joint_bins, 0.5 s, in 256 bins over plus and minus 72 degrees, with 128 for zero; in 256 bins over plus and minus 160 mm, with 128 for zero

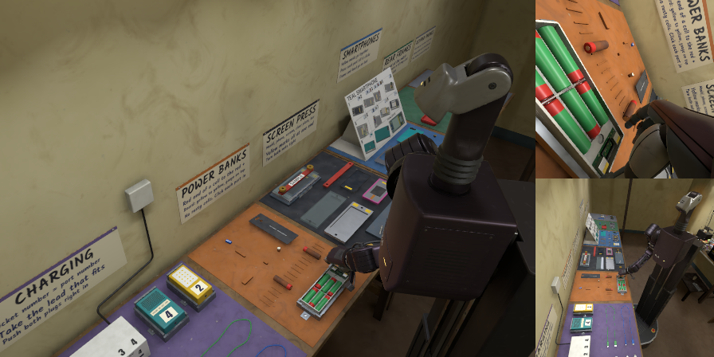R joints -45 14 -4 114 -39 -60 54, 160 -301 868, -21 -34 -92, 85 -52 0, 45, tips 13 0 104, 13 78 105, 5 36 62, -8 34 55, -18 33 49. Torso joints 881. Base. Camera 276 568 1885, 10 -78 -62, -99 -15 2

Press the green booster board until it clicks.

111 142 141 132 160 166 145 143 128 128 128 128 128 128 128 128 128 128 128 128 128 128 128 128 128 128 128
